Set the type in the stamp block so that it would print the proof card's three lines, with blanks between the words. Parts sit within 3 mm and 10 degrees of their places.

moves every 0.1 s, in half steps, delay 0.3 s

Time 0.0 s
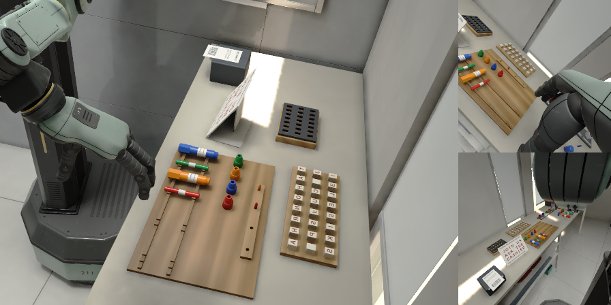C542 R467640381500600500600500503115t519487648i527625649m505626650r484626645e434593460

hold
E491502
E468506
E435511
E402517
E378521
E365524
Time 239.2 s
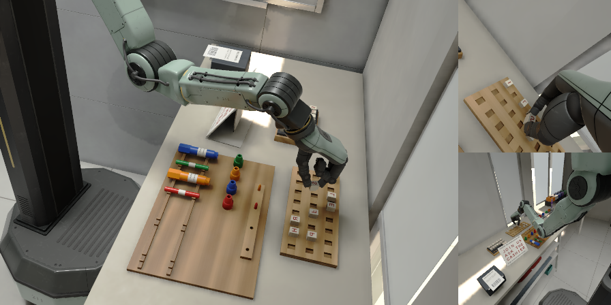C542 R574679431502599489599499513004t520541648i521574650m508553577r486551568e474643475

R503502623503440501500
R503502623503442501500
R504500620503442501500
R504500620503440501500
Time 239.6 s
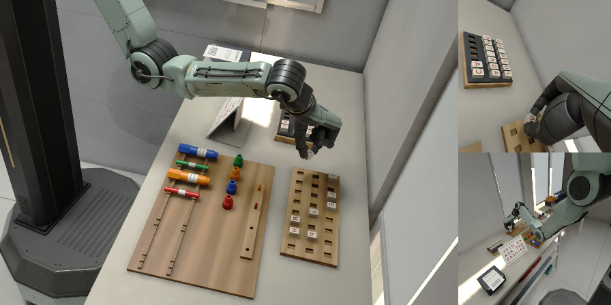C542 R575679457506599491584500555004t520541648i521574650m508554576r486551568e476645481

R504500620503440501500
R504500620503442501500
R503502623503442501500
R504500622503442501500
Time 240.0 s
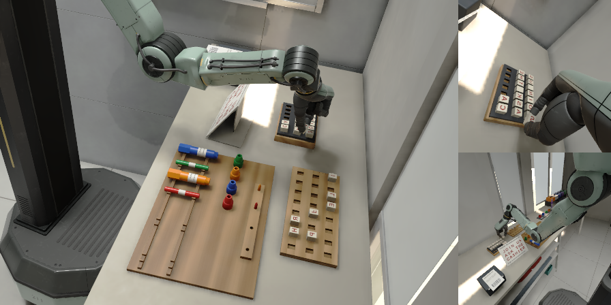C542 R575679487510599495547500589004t520541648i521574650m508554576r486551568e483642490

R504500620502442499500
R503500618502442499500
R503506614503444501500
R504514602503450501500
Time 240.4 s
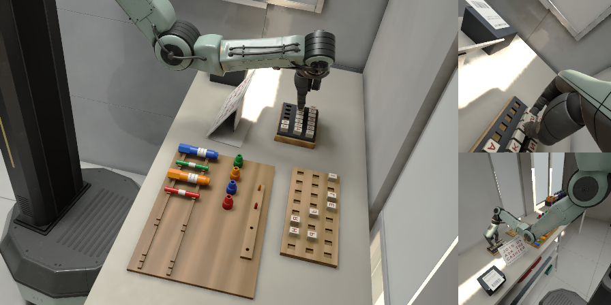C542 R576680511510599500509499600004t520541648i521574650m508554576r486551568e490638497

R503534567500468500500
R501548530500486500500
R499548507502496499500
R500538500
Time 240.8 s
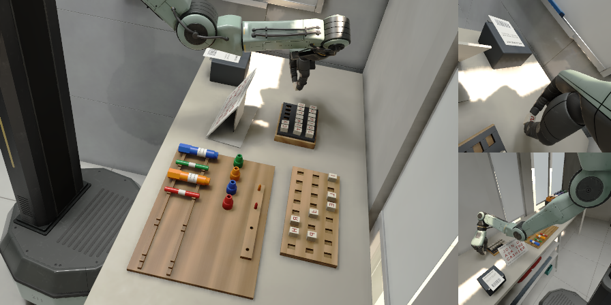C542 R577681536509599505468498595004t520541648i521574650m508554576r486551568e501629508

R499528498
R500518500
hold
hold
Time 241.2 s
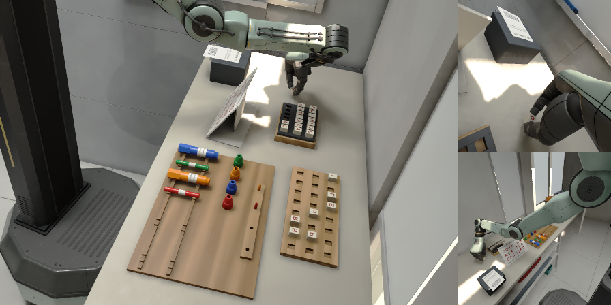C542 R577691540509599506461498592004t520541648i521574650m508554576r486551568e503626511

R499502498
hold
Rt502509497i501491497
Rt500503499i500497499
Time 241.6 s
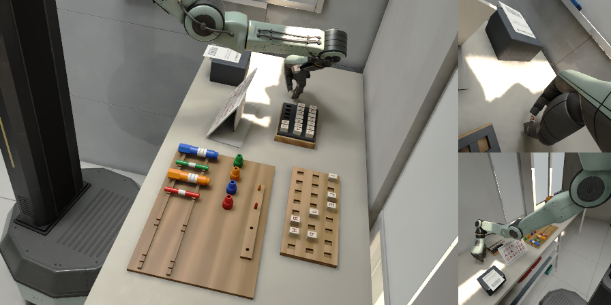C542 R577693540509599506461498592004t520541648i521574650m508554576r486551568e503626510

Rt500499500i500501500
R500500500
Rt500499500i500501500
Rt500499500
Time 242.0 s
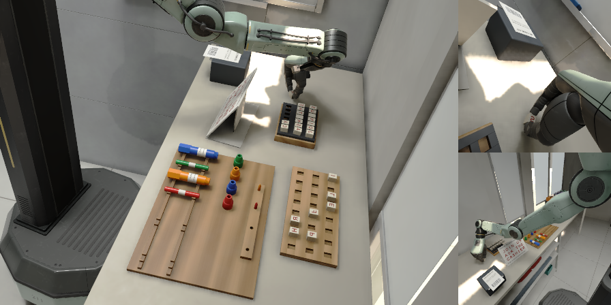C542 R577694540509599506462498592006t520539648i521576650m508554576r486551568e503626510

Rt500497500i500503500
Rt500493500i499505500m500499503r500499503
Rt500494500i499504500m500497505r500498507
Rt500497500i499501500m500498509r500497508
Ri500499500m500501506r500498508
Ri500499500m500500504
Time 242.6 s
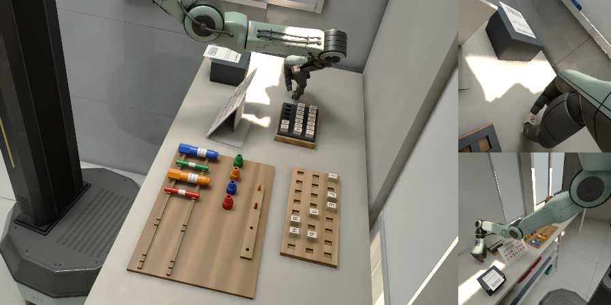C542 R577694540509599506462498592013t519534649i520580650m508553578r486551569e503626510

Rm499500503r500500503
Rm499500503
R500496500m500500503r500500501
R500488500m500501502
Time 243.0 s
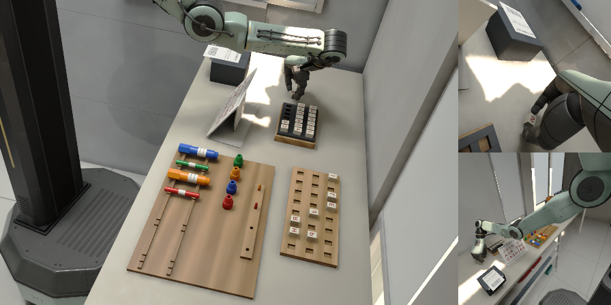C542 R577694540509599506462498592014t519533649i520580650m508551586r487548579e503626510

R500480500m500501502
R500474500
R500470500500502500500
R500476500501512502500
R498486501501524502500
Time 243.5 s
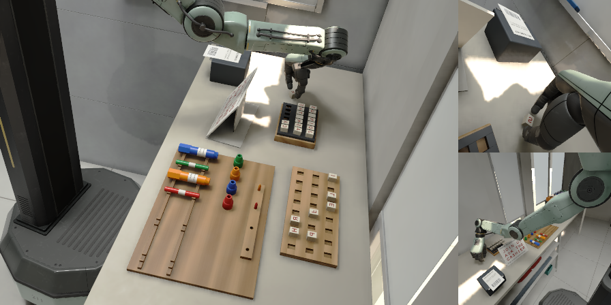C542 R577690540509599506462498592014t519533649i520580650m508552589r486548579e502626510

R498494501500544504500
R500496500500562504500
R500500500503570505500
R498500501503576505500
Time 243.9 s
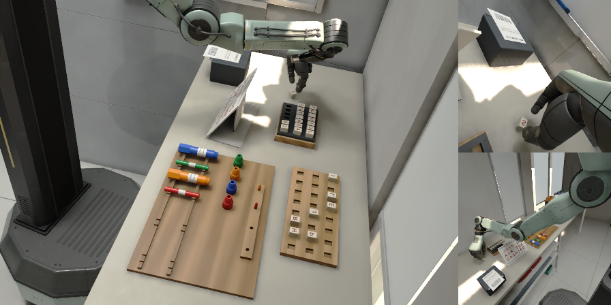C542 R577686540509600504475498597015t519533649i520580650m508552589r486548580e497632510

R501500502502578504500
R501500502502576504500
R501500502502574504500i500499500
R499500503502572504500t501504499i501495499m500500499r500500499
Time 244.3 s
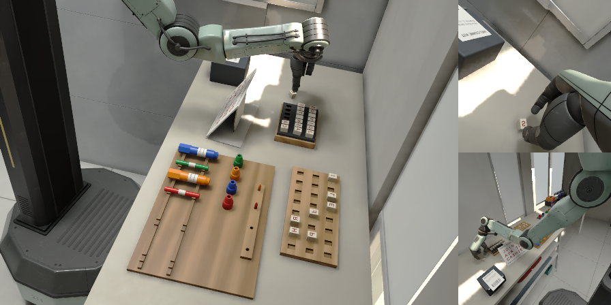C542 R577686540506600501529497596015t519533649i520580650m508552589r486548580e483645510

R499502503502570504500t500501500i500499500m500500501r500500501
R501502502501568502500t500501500i500498500m500500501r500501500
R501502502499568503500t500505499i500495499m500500499r500500499
R499500503499568503500t500500501i500499500m500501500r501500500
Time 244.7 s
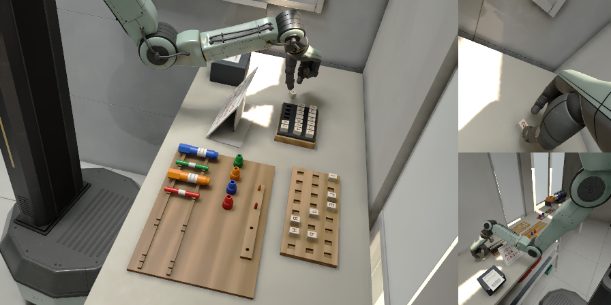C542 R577685540503600500572498570013t519533648i520579650m508552589r486548579e474651512

R499500503498566501500i500501500m500500501r500500501
R501500502498566501500t500497501m500500501r500500501
R501502502499568503500t500499500
R501502502500568500500
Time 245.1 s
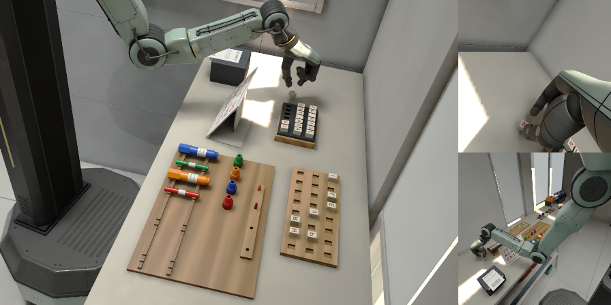C542 R576686541501600500597499525008t520537648i521575649m508552589r487548579e467654517

R499502503498568501500
R499502503498572501500
R501500502498574501500
R501502502499574503500
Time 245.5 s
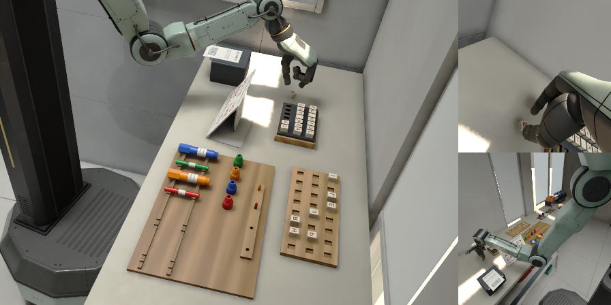C542 R577686541501600501596500474012t519534649i521577650m508553590r487548580e466654522

R499504503499570503500
R499508503498560501500
R500516500498540501500
R500518500499522503500
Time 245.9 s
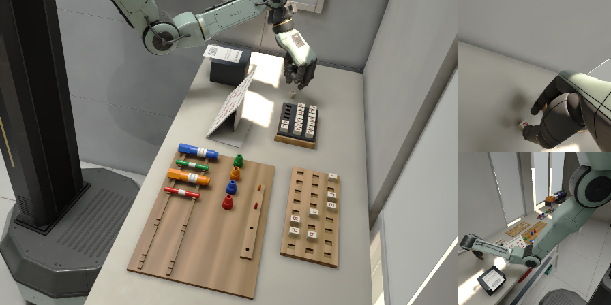C542 R576686541501600501568500427012t519534649i521577650m508553590r487548580e474649530

R500510500
hold
hold
R499500498
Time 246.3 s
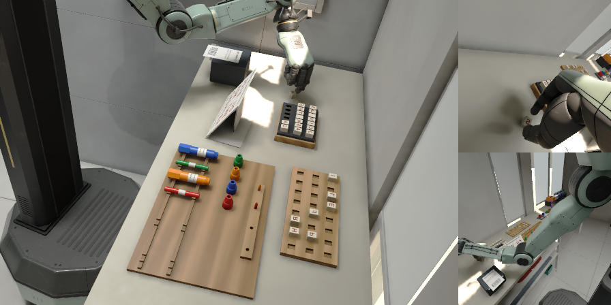C542 R577689541500600500540500408012t519534649i521577650m508553590r487548580e481642535

R498502496
R498510496
R499516498
R500516500
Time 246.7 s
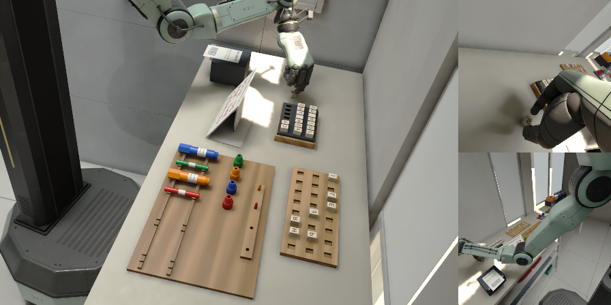C542 R576689541500600500540500408012t519534649i521577650m508553590r487548580e481643535

R500514500t500503500i500499500
R500510500t500506500i500496500
Rt500506500
Rt500505500i500496500
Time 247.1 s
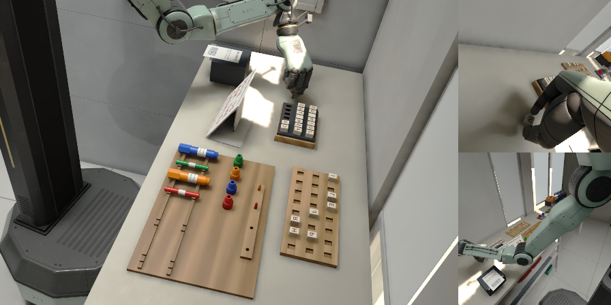C542 R576693541500600500540500408011t519535649i521577650m508553590r487548580e481643534

Rt500503499i500498499
Rt501507498i501493498m500500497r500500498
Rt501512496i502489496m500499496r500500496
Rt501512496i502488496
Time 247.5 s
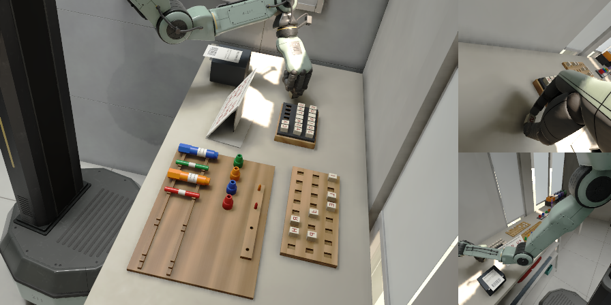C542 R576693541500600500540500408006t519539649i521575650m508552590r487548580e481643534

Rt501512496m500500496r500500496
Ri502488497m500500496r500500497
Rm500500496r500500497
Rm500500496r500500497
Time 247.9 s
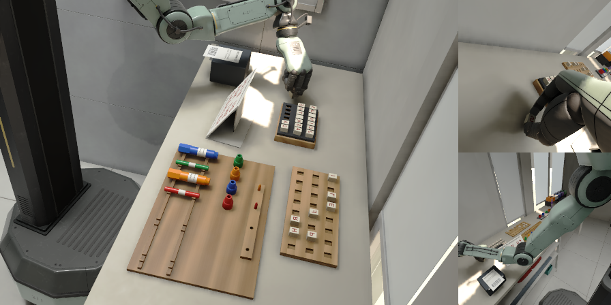C542 R576693541500600500540500408004t520540648i521574649m508552585r487549576e481643534

R500498500
R500484500m500500496r500501497
R500468500
R499460498m500501497r500501497
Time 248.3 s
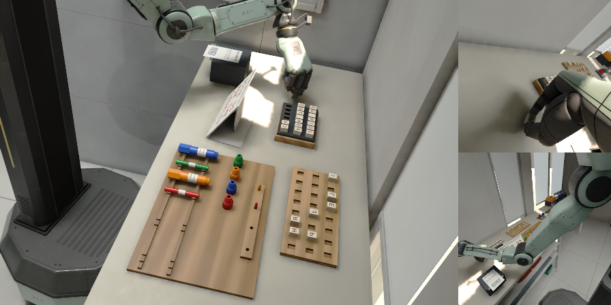C542 R576693541500600500540500408004t519540648i522574650m508552580r487549572e481643534

R497458495500498500500
R494458478500486500500m500501498r500501498
R488462457497472499500
R483476431497458499500m500501499r499502499
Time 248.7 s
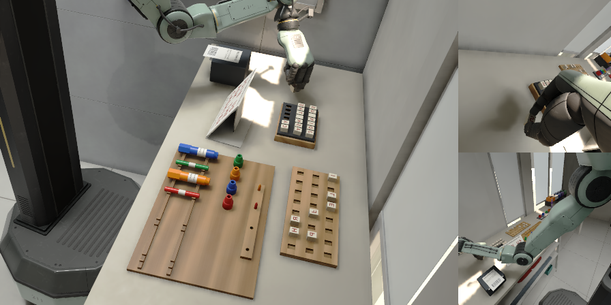C542 R576685540500600500541500409004t519540648i522574650m508553577r487550569e481643534

R478492411499448498500
R476500403498442496500
R475500401498440496500
R475500405498442496500
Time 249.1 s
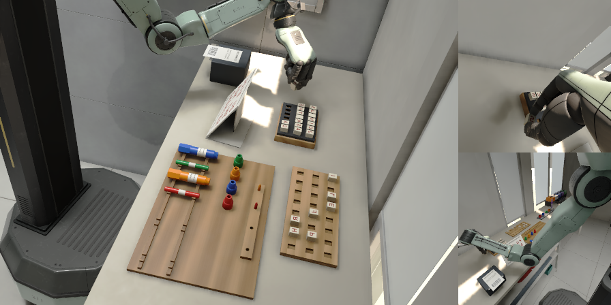C542 R573680526501600499566499425005t519540648i522574650m508554575r486552567e471651524

R478500411498446496500
R482506429496458497500
R489514452496472497500
R494514474499484498500
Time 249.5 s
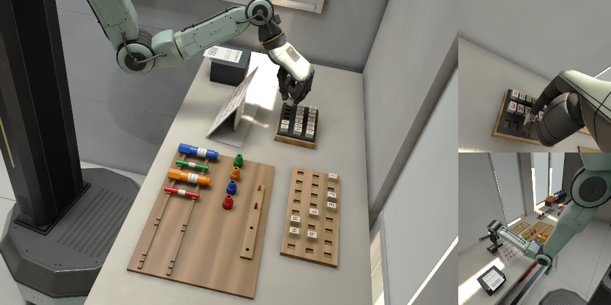C542 R568680505504600499592496460005t519540648i522574650m508554575r486552567e457658511

hold
hold
Rt502511497
hold
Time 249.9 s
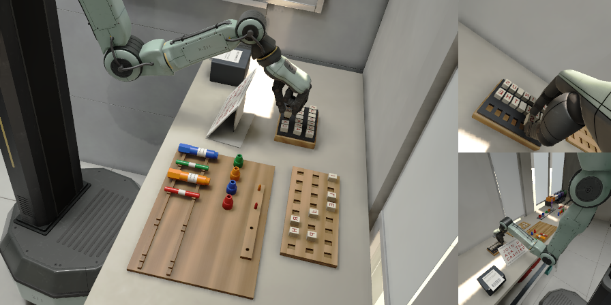C542 R566682499505600499596495474005t519540648i522574650m508554575r486552567e454660508

R500508500
R500518500
R498522501
R500518500
